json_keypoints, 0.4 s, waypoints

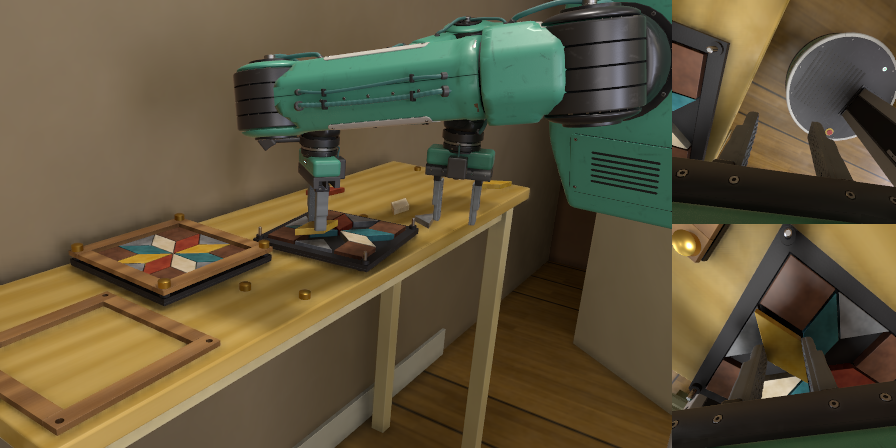R 544 156 912, 0 0 -100, 83 -55 0, 37. L 355 1 931, 0 0 -100, -93 -38 0, 52. Base. Camera -171 976 1280, 60 -73 -33, -76 -64 4
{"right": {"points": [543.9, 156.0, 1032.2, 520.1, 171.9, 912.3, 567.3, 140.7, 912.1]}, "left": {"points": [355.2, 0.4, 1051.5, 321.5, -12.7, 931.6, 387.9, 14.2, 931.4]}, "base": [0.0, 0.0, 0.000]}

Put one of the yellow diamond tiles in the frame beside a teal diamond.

{"right": {"points": [544.4, 153.9, 1032.2, 524.8, 167.1, 912.2, 563.8, 141.3, 912.1]}, "left": {"points": [355.5, -1.1, 1051.8, 321.9, -14.1, 931.9, 388.2, 12.8, 931.7]}, "base": [0.0, -0.1, 0.000]}
